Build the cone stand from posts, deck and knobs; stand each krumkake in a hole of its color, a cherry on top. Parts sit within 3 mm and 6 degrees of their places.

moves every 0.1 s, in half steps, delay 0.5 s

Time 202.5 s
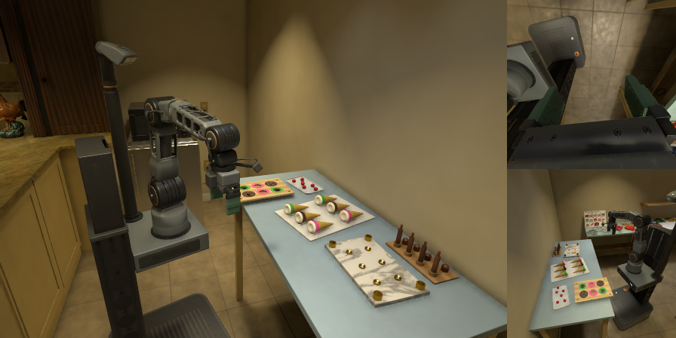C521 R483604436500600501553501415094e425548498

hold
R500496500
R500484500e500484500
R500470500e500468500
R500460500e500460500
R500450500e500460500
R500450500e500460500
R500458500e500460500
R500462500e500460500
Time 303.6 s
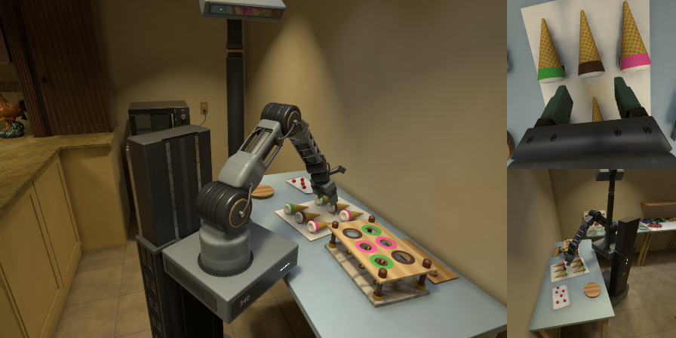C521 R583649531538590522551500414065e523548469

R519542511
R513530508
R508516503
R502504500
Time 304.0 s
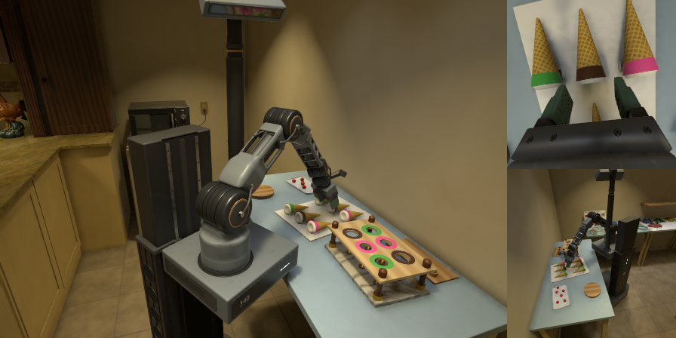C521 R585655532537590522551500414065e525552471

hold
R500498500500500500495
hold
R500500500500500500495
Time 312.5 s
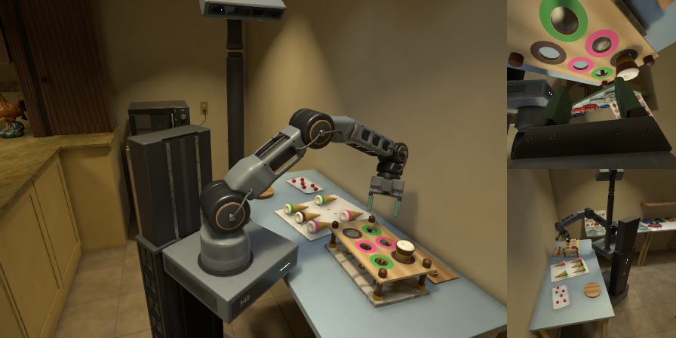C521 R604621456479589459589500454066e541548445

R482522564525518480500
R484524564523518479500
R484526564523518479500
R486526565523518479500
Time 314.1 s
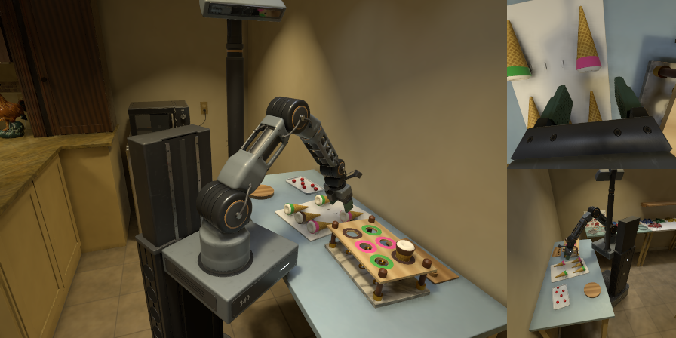C521 R592646512535591522553500415066e528543459

R510518502
R519538505498500500500
R525550510
R524550512500500500495
R519542511
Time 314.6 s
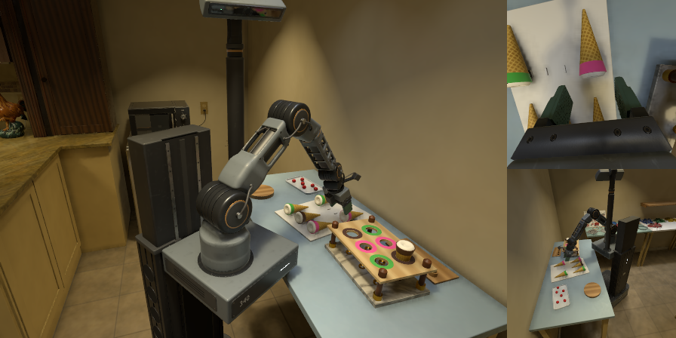C521 R592649514537590523552501415066e528545461

R513530508
R506514503
R502504500
hold
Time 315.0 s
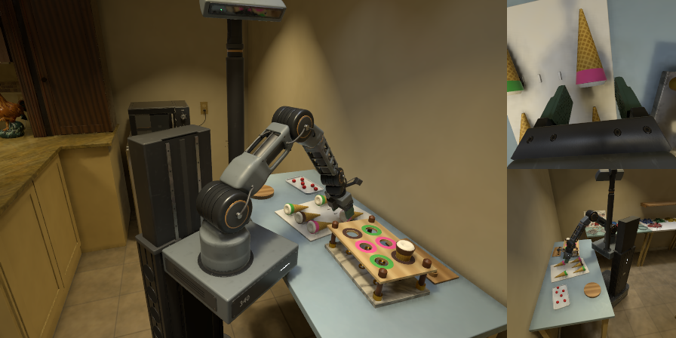C521 R596656515537590522552500415066e532551464

R500500500500500500495
hold
R498498500500500500495
hold
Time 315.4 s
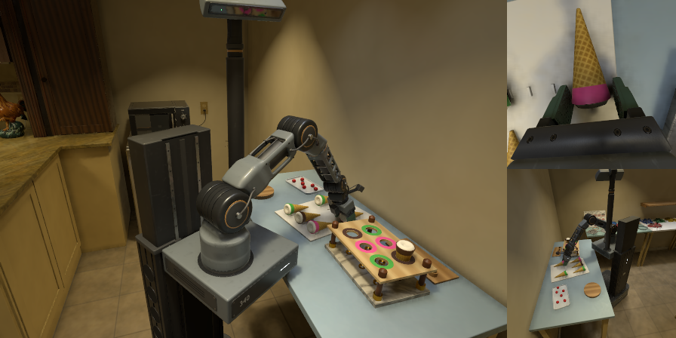C521 R599663517537590523552500415061e536558466

R500500500500500500495
hold
R500500498500500500495
hold
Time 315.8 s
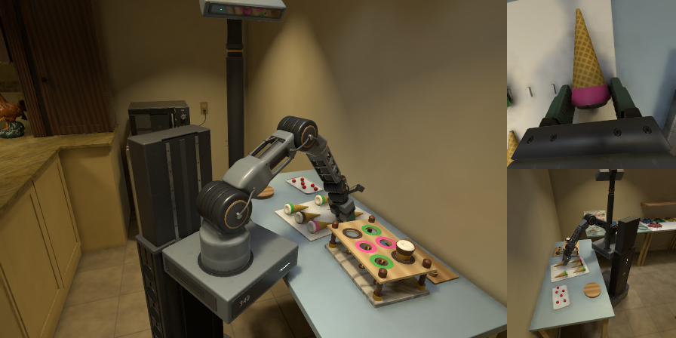C521 R599663517537590523552500415056e536558466

hold
R500500500500500500505
hold
R500494500
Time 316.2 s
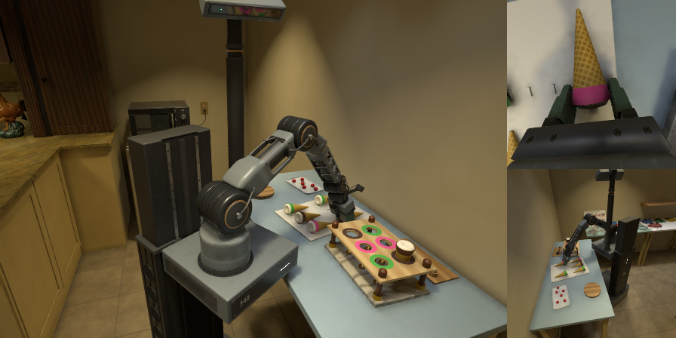C521 R599663517537590523552500415050e536558466

R500474500
R498448498
R499424492497498504500
R502406484495496507500
R502402474492490513500
R502404464487486518500
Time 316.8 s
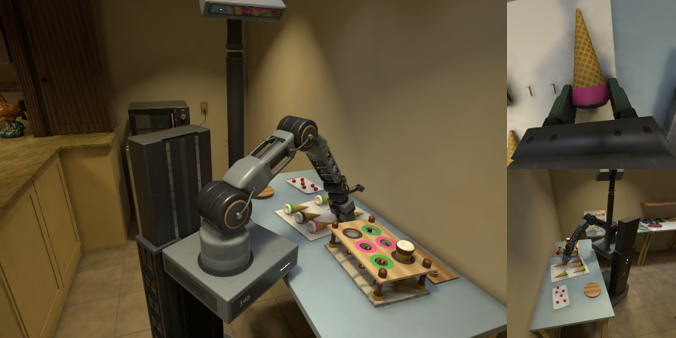C521 R599663517537590523552500415050e535558466

R505414454484484522500
R506428448482484524500
R506440446480482523500
R507448444478482523500
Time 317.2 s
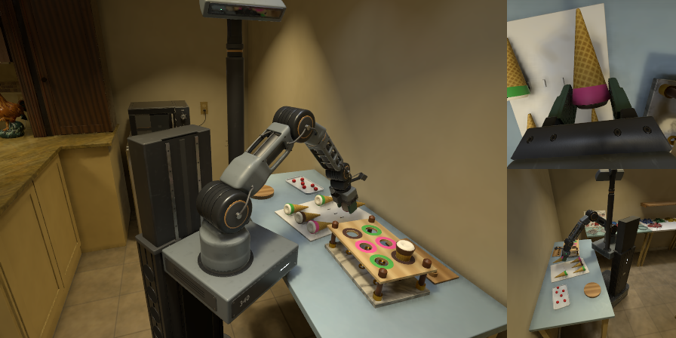C521 R599647515535591522553500415050e532549461

R507458444476482523500
R507464442476482523500
R507468442476482523500
R507472442475482520500
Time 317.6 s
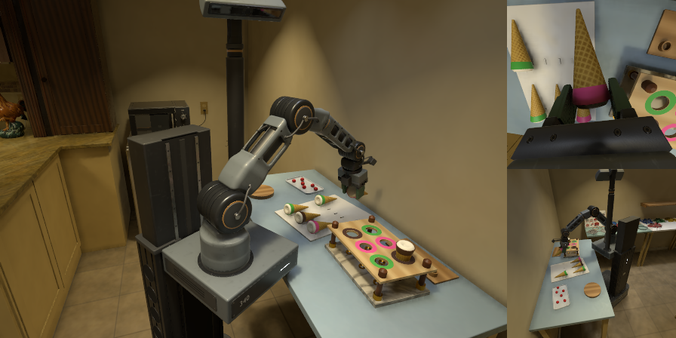C521 R600628506518597514563500422050e530542454

R509476443473482518500
R507480442473482518500
R507482442473482518500
R509484443473482516500
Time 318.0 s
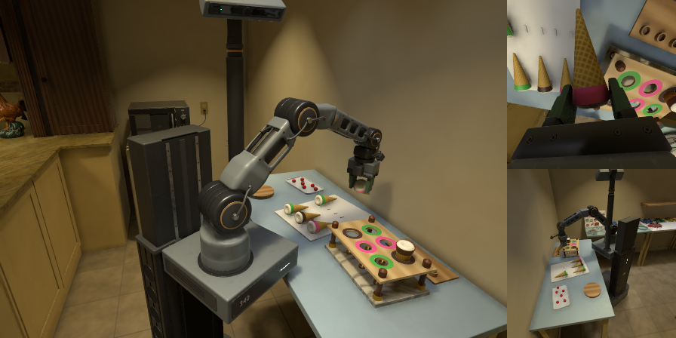C521 R601618494499600499574500432050e533543451

R509486445473482516500
R509488445471482516500
R509490443472482514500
R511492443472482512500
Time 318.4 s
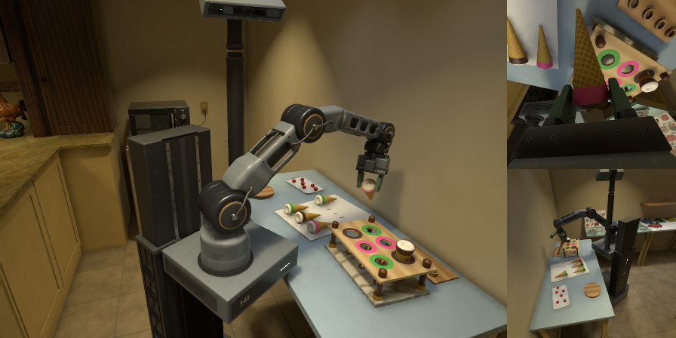C521 R603612481486597479583500444050e537547451

R511496443470482512500
R511500445470482510500
R510506447470482510500
R510510447470482508500
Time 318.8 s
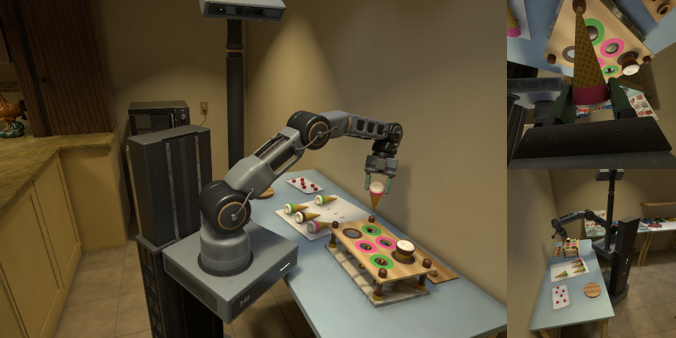C521 R605609469479588457590500456050e541552451

R509520457477484507500
R507526471483490503500
R504518486492494501500
R501506496
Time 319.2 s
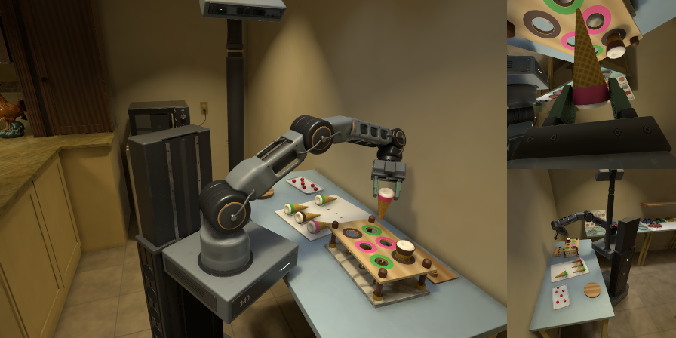C521 R608608456479574436595500469050e543555451

R498498500500500500500
hold
hold
R502522502
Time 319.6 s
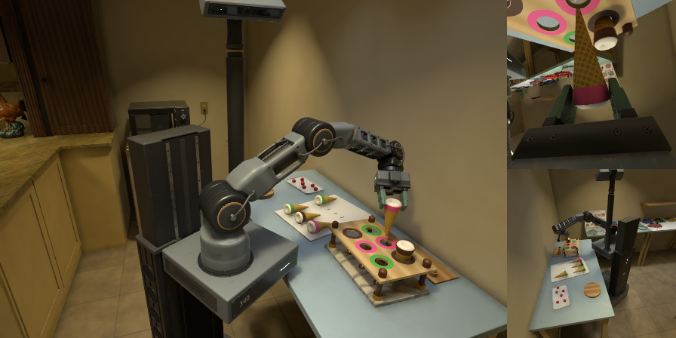C521 R610612447484560422598500480050e545556450

R502544502
R502556502
R500562500
R500562500
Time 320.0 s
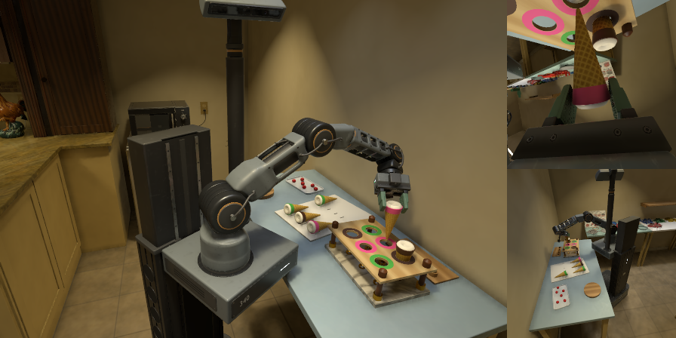C521 R610613446484559421598500481050e545556450

R500556500
R500542500
R500528500
R500520500
